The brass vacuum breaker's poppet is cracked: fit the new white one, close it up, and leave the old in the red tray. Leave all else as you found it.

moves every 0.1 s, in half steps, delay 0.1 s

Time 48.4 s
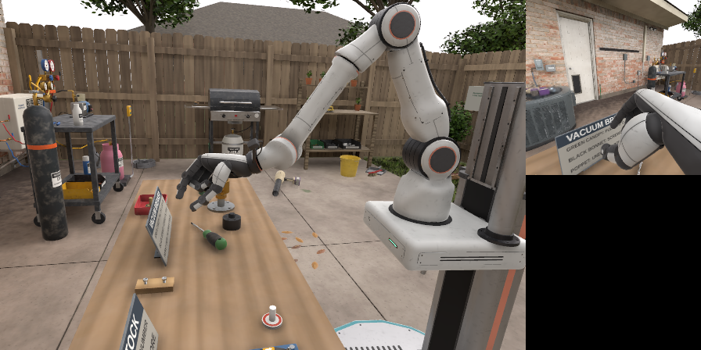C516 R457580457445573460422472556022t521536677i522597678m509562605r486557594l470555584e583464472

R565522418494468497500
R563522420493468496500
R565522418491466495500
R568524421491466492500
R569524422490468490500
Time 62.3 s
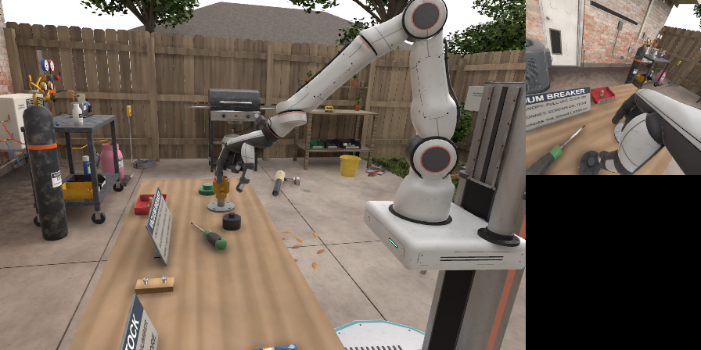C516 R479582500478596482421493560044t521522677i522612678m509562605r486557594l470555585e600458479

R507548460520482478500
R504550469519484479500
R503548476518486481500
R502538486515490484500
R501524493510492490500
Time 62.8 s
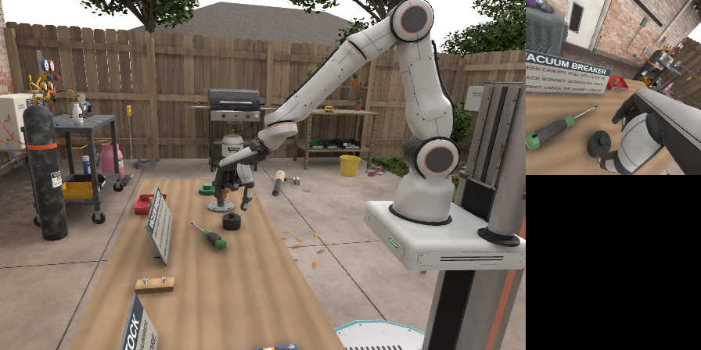C516 R481595493498600498412499548044t521522677i522612678m509562605r486557594l470555585e589462477

R501510499504496496500
hold
R500498500500500500500
hold
hold
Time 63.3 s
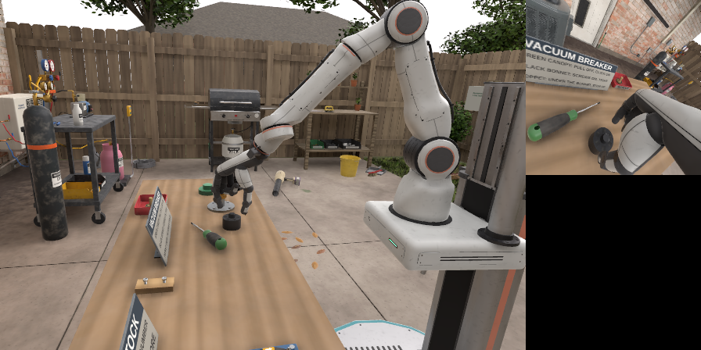C516 R481596493500600500411500546044t521522677i522612678m509562605r486557594l470555585e588462477

R503506500
R501514501
R501524501
R500530500
R500530500
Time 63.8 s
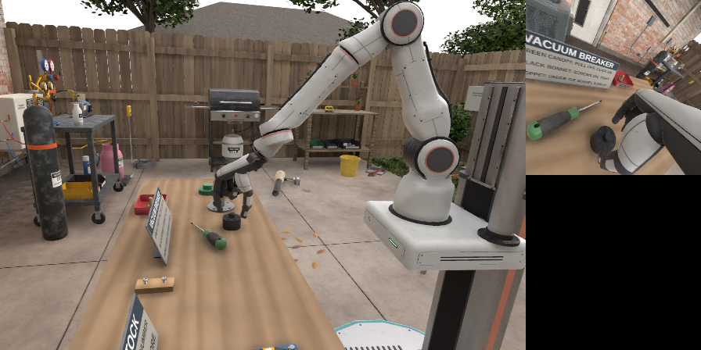C516 R481600493500600500411500546044t521522677i522612678m509562605r486557594l470555585e586463477

R500528500
R500516500
R501508501
hold
hold
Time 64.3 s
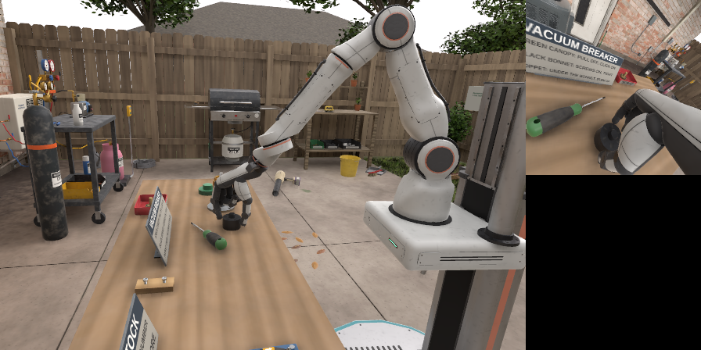C516 R481606493500600500411500546044t521522677i522612678m509562605r486557594l470555585e581465477

hold
Rt500505500i500498500
Rt500511500i500492500
Rt500513500i500488500
Rt500505500i500488500
Rt500506499i500494499
Rt502523494i503479495m500500496r500501497l500501497
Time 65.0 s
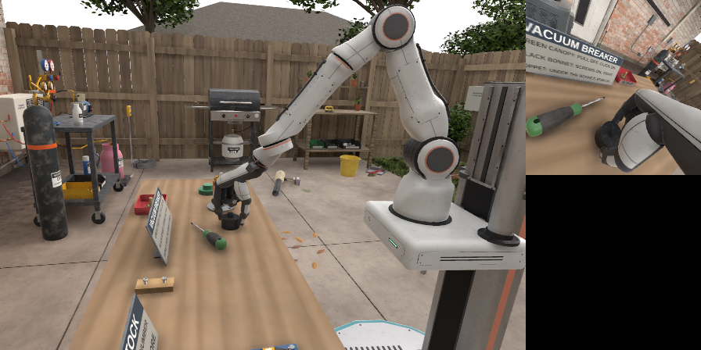C516 R481606493500600500411500546032t521530677i521605678m509562605r486557594l470555585e581465477

Rt504540488i505465489m500500495r500500496l501500496
Rt504544486i505458487r500500496l501501496
Rt504544486i505456486m500500495r500500496l501501496
Rr500500496l501501496
Ri507457486m500500496r500500496
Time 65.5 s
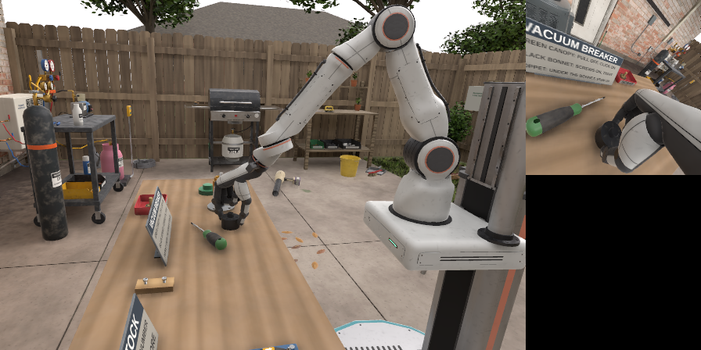C516 R481606493500600500411500546030t521532676i520604678m509562599r486557589l470556580e581465477

Rm500500496r499501496l500501497
Rm500500496r499501496l500501497
Rm500500496r499501496l500501497
R500488500m500501496r500501497l500501497
R501472501503498500500
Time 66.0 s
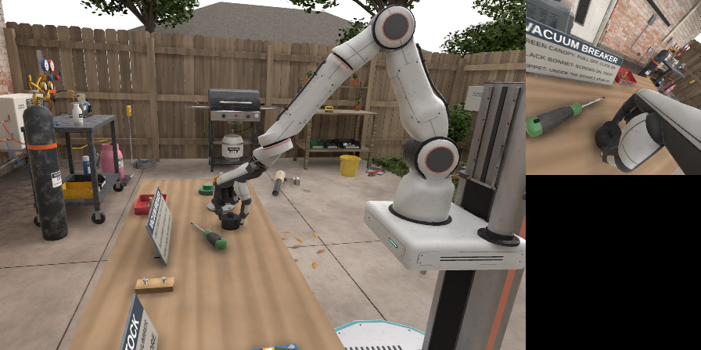C516 R481606493500600500411500546030t521532677i522604678m509562592r486558582l470558574e581465477

R502444504506494500500t505544485m500502498r500502498l500501498
R499422510507492498500
R494414519508490497500
R490416529510488495500r499502499
R486424542507488495500
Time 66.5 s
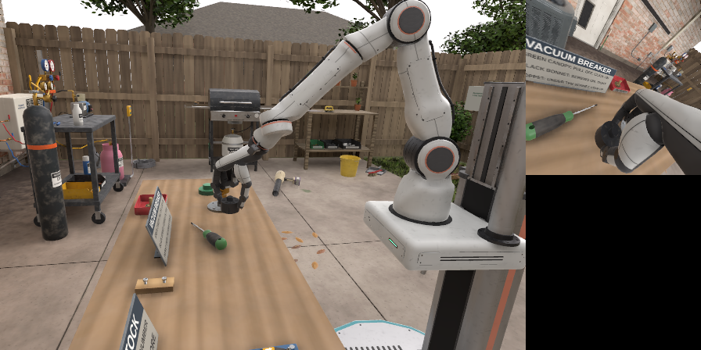C516 R480590496501600505409498541031t521532676i522604678m509564589r486559580l469559572e591461477

R484432553503488494500
R482440557500488494500
R480448563498488496500
R480456569497486497500
R482468570494484500500
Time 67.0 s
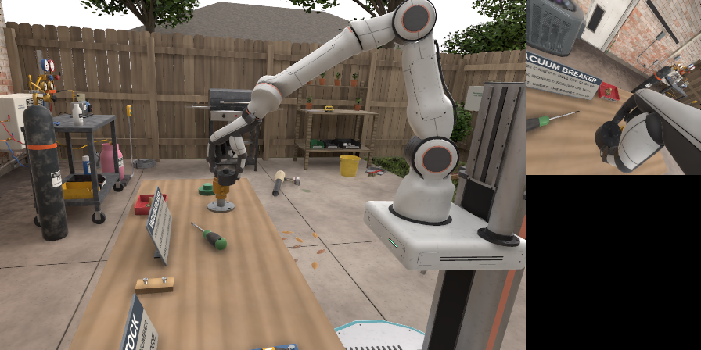C516 R475573510505600508405502531030t521532676i522604678m509564589r485561579l469559572e594460480

R482480570492482503500
R482492570493482505500
R483506563493482507500
R488524551493484507500
R494530533495488506500
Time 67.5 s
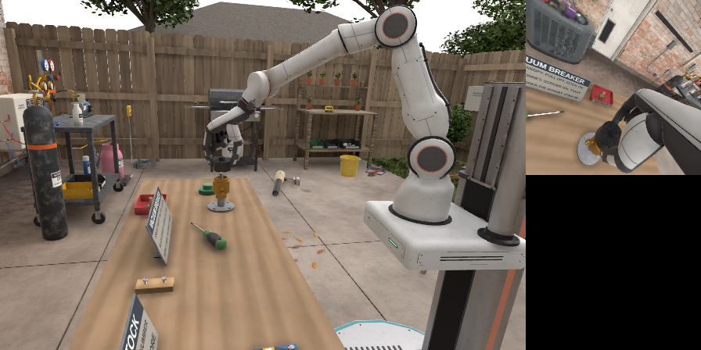C516 R469569530501600501401501514030t521532676i522604678m509564589r485561579l469559572e586465491

R499524513
R501510501
hold
hold
hold
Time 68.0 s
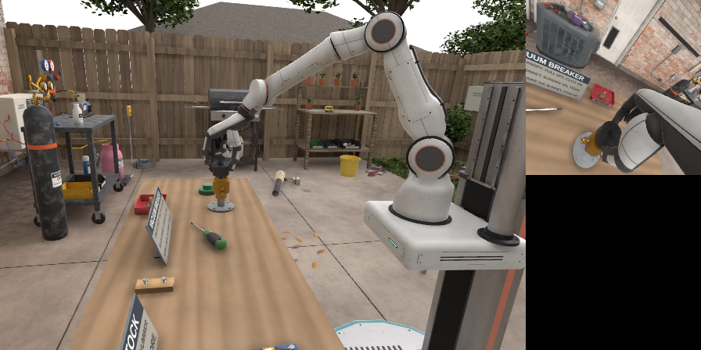C516 R468574533500600500400500510030t521532676i522604678m509564589r485561579l469559572e584466493

hold
hold
R503498497
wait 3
R503502500
R504508501
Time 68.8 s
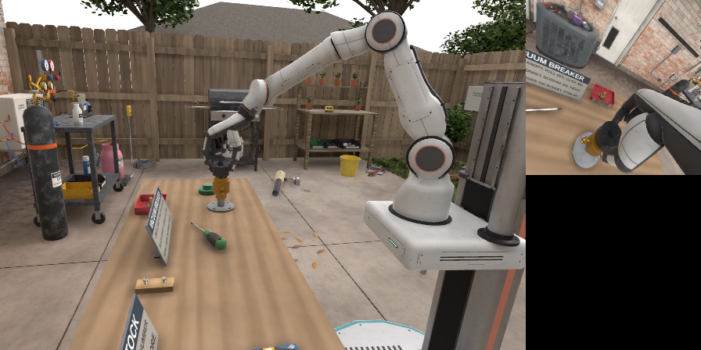C516 R468574532500600500400500510030t521532676i522604678m509564589r485561579l469559572e584466493

R504514501
R504516501
R503514500
R501508499500502500500
R503504500501512499500
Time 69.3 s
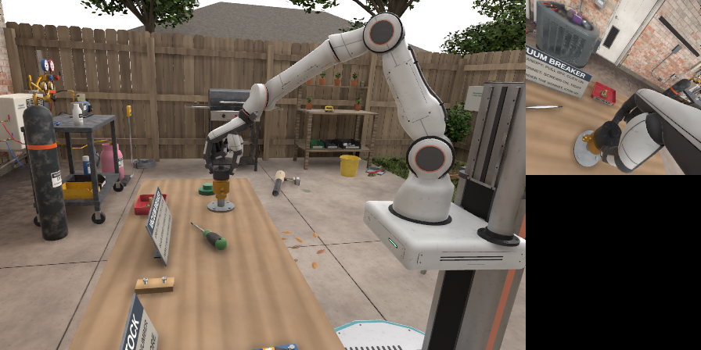C516 R468578533500600499401500510031t521532676i522604678m509564589r485561579l469559572e583466493

R503502500501524499500
R503502500500530500500
R501502499500532500500
R503502497501532499500
R503502497501532499500
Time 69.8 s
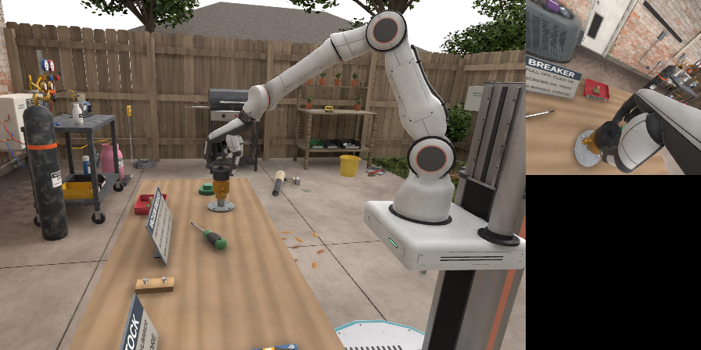C516 R468578533500600499405500531031t521532676i522604678m509564589r485561579l469559572e584465491

R501502499501532499500
R501502499501532499500
R501502499501532499500
R501504499501534499500
R503504497501542499500
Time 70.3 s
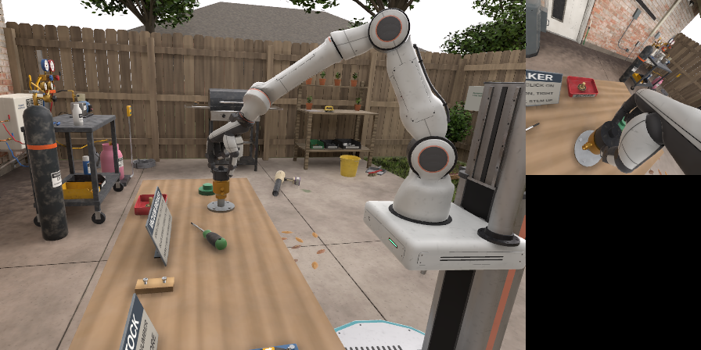C516 R468578532500600499420500560031t521532676i522604678m509564589r485561579l469559572e583465487

R501502499501552499500
R501500499501546499500
R501494499501522499500
R501492499
hold
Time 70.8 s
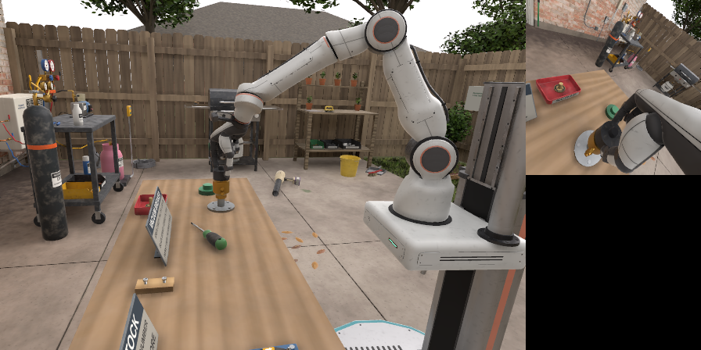C516 R468578532500600500443500582030t521532676i522604678m509564589r485561579l469559572e580466485

R503492500
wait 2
R503496500t503525494i503475494
R501498501t500502500i500498500
R495498509t500499500i500501500
R485498516t500499500i500502500
R469498515500496500500t500501499i500503500
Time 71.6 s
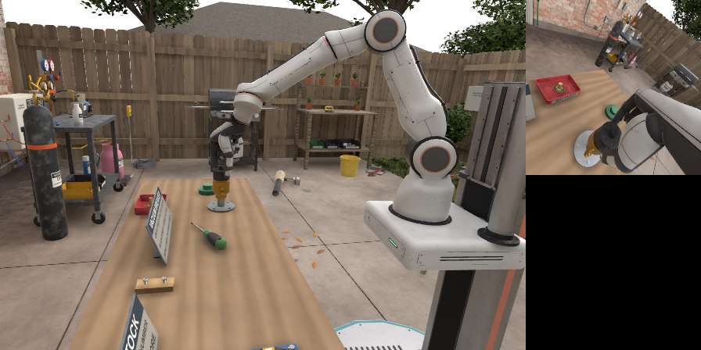C516 R468578533500600500443500582035t521528677i522604678m509564589r485561579l469559572e579467485

R458500510500492500500t501505499i500503500
R452500513500490500500t503503499i500508500m500499505r500499502l500499502
R454500520501490501500t502504499i500511500m500498510r500497509l501497508
R463500534500488503500t499508499i500508500m500497511r500499507l501498506
R475500542500488503500t495511499i500502500m500500508r500499504l502497505
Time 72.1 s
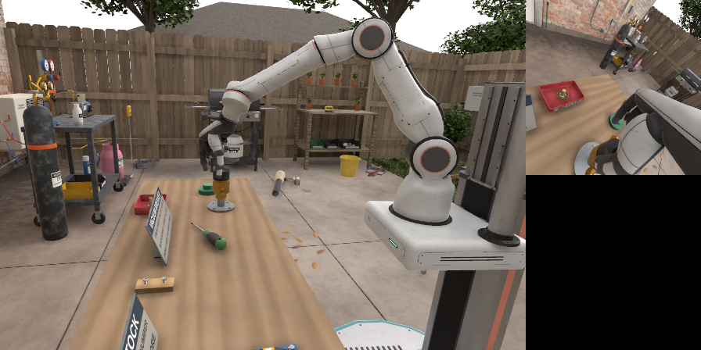C516 R456578536501600500437501578058t527510676i522615678m509562597r486558585l469557577e571473489

R492500550501488501500t491512500m500500506r500500503l501498504
R508502548501486501500t487510500l501498504
R529502543500486500500t484506500m500500503r500500503
R542504528500486500500t481497500r500500503l500500502
R545504504500486500500t487490500r500500503l500501502
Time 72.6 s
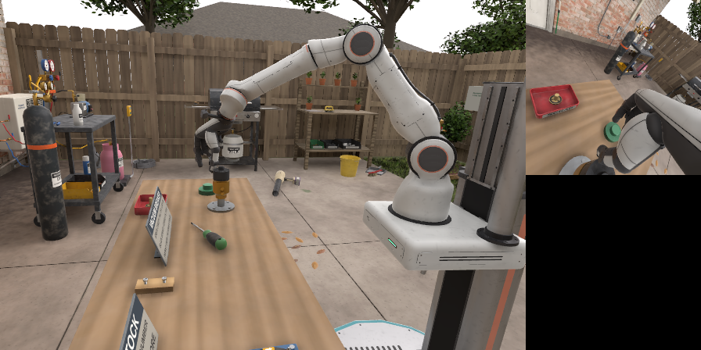C516 R456577548500600500430500571036t523532675i522616678m509562605r486558590l470554582e572473494

R542504484500486500500t492487500
R536504470500488500500t499485501r500499502
R525504461500488500500t501487501
R511502456500488500500t504490501
R497502456499490501500t507494501
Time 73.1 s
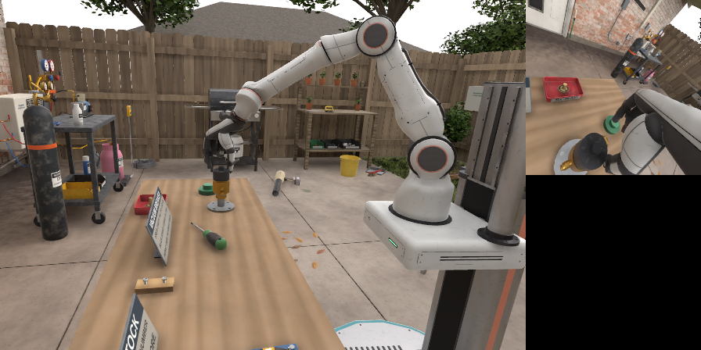C516 R464578542500600501422500562051t508516676i522616678m509562605r486557593l469555584e579468491

R484502458499490499500t511498501
R476502464499490499500t514503501
R465502473499490501500t515508501
R458500486500490503500t513514501
R458500502499490501500t507519500
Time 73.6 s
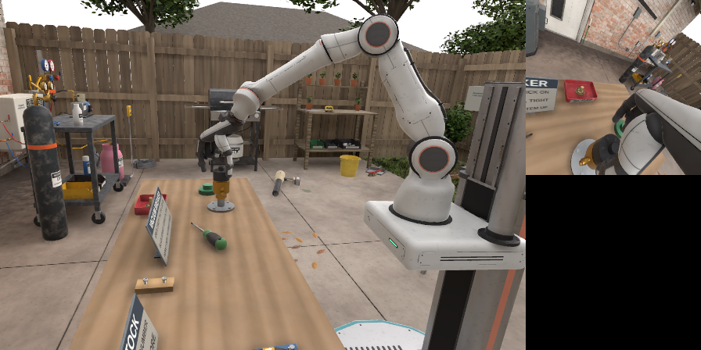C516 R459578533501600500416500554065t524503676i522616678m509562605r486557593l469555584e576470490

R461502516499490501500t501520500
R471502531500488503500t496518500
R485500540501488501500t493512500
R504502542501488501500t490505500
R520502537499486501500t488499500
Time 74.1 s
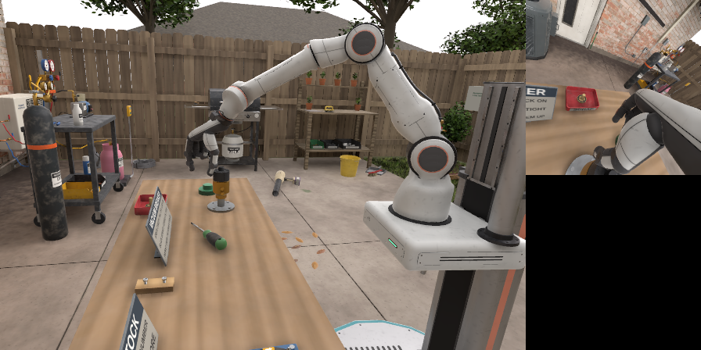C516 R450578539501600500411501546039t532529676i522616678m509562605r486557593l469555584e570474494

R534504526499488501500t487493500
R543504512499488501500t488487501
R545506493500488500500t493483501
R542506479500488500500t498481501
R531504466500490500500t503483501
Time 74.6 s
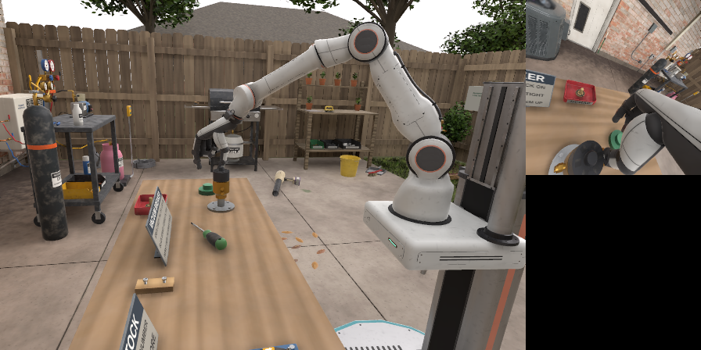C516 R459578543500600501406500535042t512526675i522616678m509562605r486557593l469555584e577470496

R521504457499490499500t507488501
R508504453499490499500t510494501
R495502455499490501500t513500501
R483502460499490501500t512506501
R473502464499490499500t511511501
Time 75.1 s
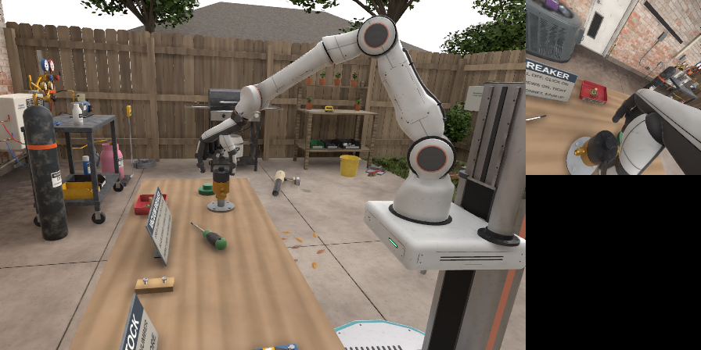C516 R462578534500600501403500526063t516504676i522616678m509562605r486557593l469555584e579468493

R464502477499490499500t507515501
R459500489499490501500t502518501
R459502506500490503500t497519500
R464502521500488503500t493518500
R477502536500486503500t491512499
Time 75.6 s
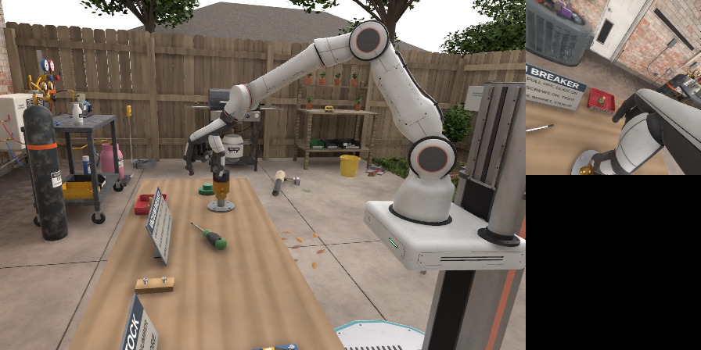C516 R453579528501600500402501518052t533515677i522616678m509562605r486557593l469555584e573472493

R489502541500488503500t488504500
R483502536501492501500t485497500
R473504527t486492500
R489504533499498501500t494492500
R519498550t501493500
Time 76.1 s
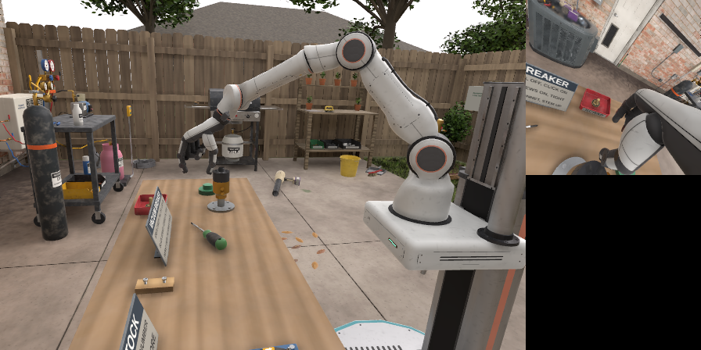C516 R445579537501600500401501510042t519526676i522616678m509562605r486557593l469555584e566479499

R547496549t503494501
R562498533t503497500
R568498509
R569498490
R563498471
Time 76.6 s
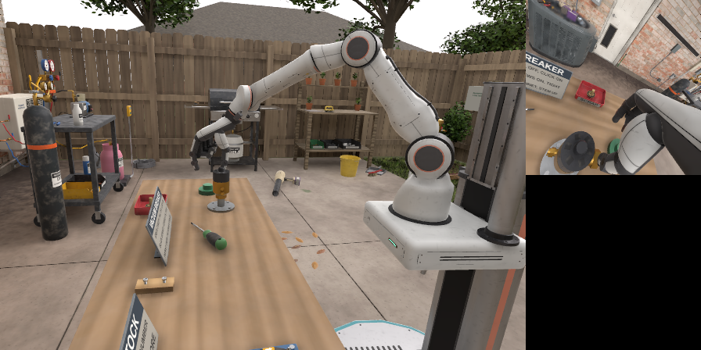C516 R457579547499600500401500510049t521518676i522616678m509562605r486557593l469555584e573475502

R551498454
R532498439
R515498437
R504500457
hold
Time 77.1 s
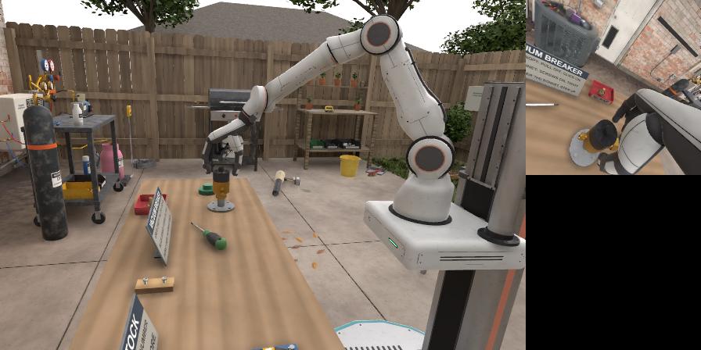C516 R468579533499600500401499510049t521518676i522616678m509562605r486557593l469555584e583467494

R501498499
Rt500504500i499497500
Rt500509500i499492500
Rt500512500i500488500
Rt500511500i500488500
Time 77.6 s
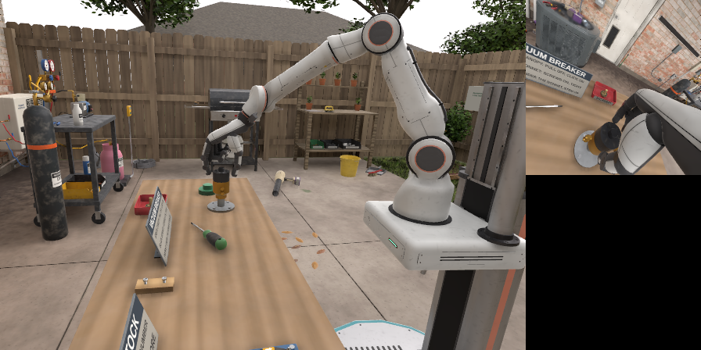C516 R468579533500600500400500510041t521524676i521610678m509562605r486557593l469555584e582467494

Rt500509500i500489500
Rt501508499i501491499m500500499r500500499l501500499
Rt502524494i503475493m500500496r500500496l501501497
Rt504540488i506460487m500499495l501501496
Rt504541487i506460486m500500495r500500496l501501496
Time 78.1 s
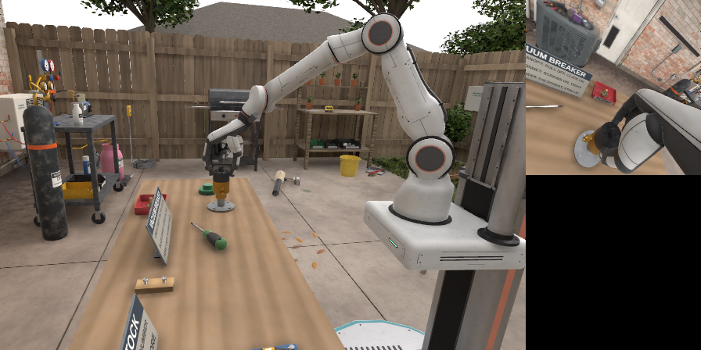C516 R468579533500600500400500510031t521530676i522602678m509562602r486557590l470556581e582467494

Rt504544486i506457485m500500495r500500496l501501496
R501498499m500500496r500501496
Ri505456485m500500496r500501496l500501497
Rm500500496r500501496l500501497
R503498500500502500500t504544486m500500496r500501496l500501497
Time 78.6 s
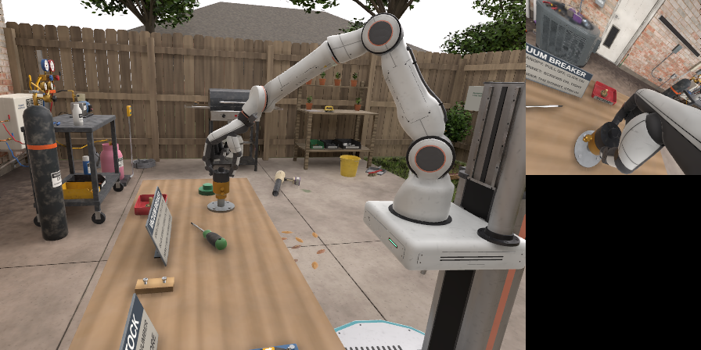C516 R468579532500600500400500510030t521530676i520602678m509562595r486558584l470558576e582467494

R503498500500514500500m500500496r500501496l500501497
R503500500500528500500
R503500500500534500500m500501497r499502498l500501498
R503498500501534499500
R504500501503534500500m500502498r499502499
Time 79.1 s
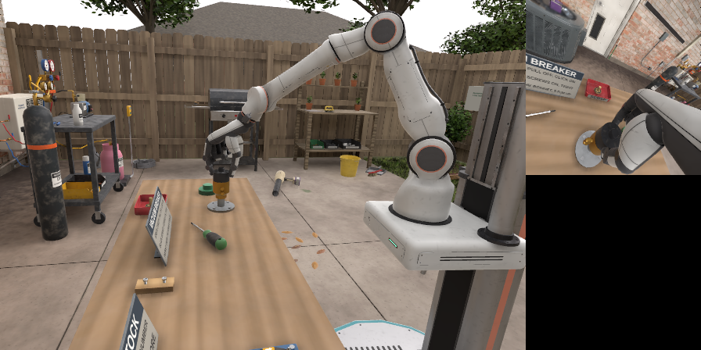C516 R468579532500600499405501532031t518531676i520602678m509563590r486560580l469559572e583466491

R504500501503534500500
R504500501500534500500
R504500501500534500500
R504500501501538499500
R506500503500544497500t511544486r500501499
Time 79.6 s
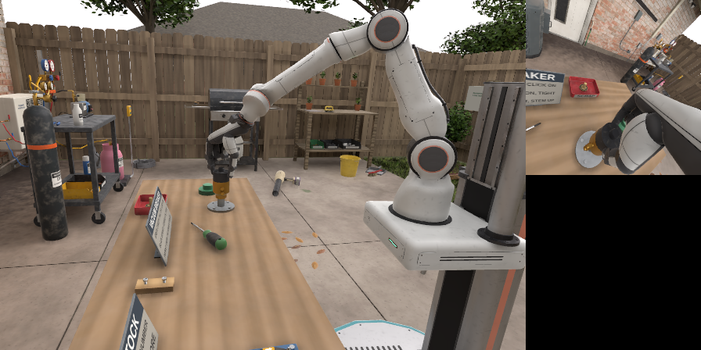C516 R467579532499600499419500559031t513531676i520602678m509564589r485561580l469559572e583465487

R506500505501546499500
R503498500500496500500t518543487i507457486
Rt521544487
hold
hold
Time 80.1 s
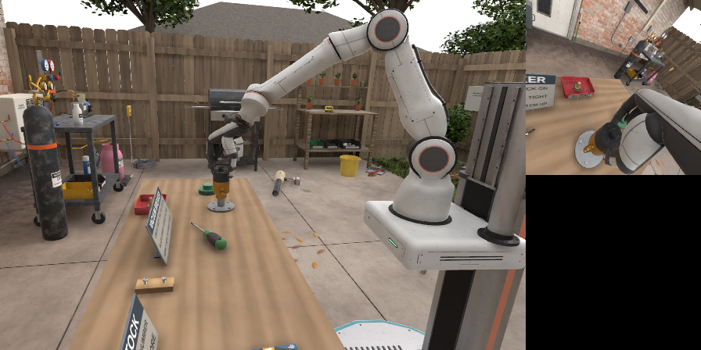C516 R468579532499600499422500562031t514531676i523602678m509564589r486561579l469559572e583465487

Rt516544486
Rt514538490i503463489
R501498499500492500500t506516497i500484497
R504496501501480499500t500499500i500501500
R504496501501482499500i501501500
Rt498499500i501501500
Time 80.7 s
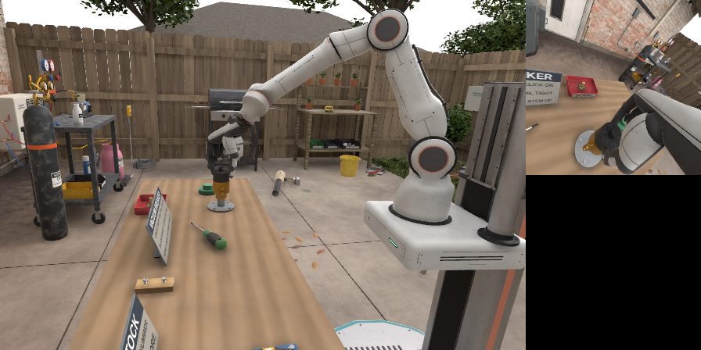C516 R468579532500600500416500554034t516529676i523605678m509564589r486561579l469559572e583465488

Rt498498500i501501500
Rt499496500i500503500m500500501r500500501l500500501
Rt503489500i499510500m500499507r500499502l500499502
Rt505492500i499509500m500499508r500497508l501497507
Rt505496500i499504500m500500508r500498505l501498505
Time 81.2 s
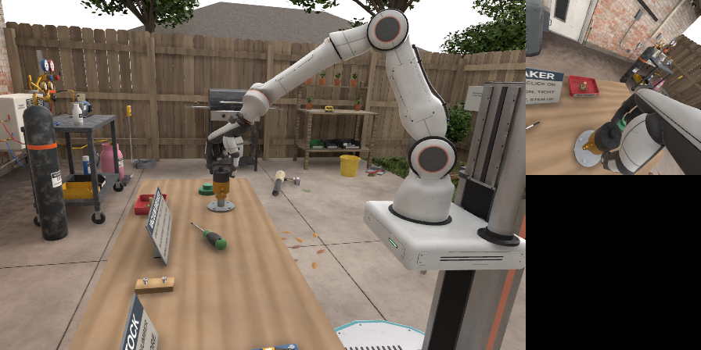C516 R468579532500600500416500553047t517520676i522614678m509563595r486560583l469558575e583465488

Rt503501500i499498500m500500508r500498509l501498507
R501490501m500499507r500499507l501499506
R501478501t501501500m500499506r500499506l501499506
R502462504497502503500l500500503
R502450507495504506500t501502501i500498500m500500502r500499501l500500501
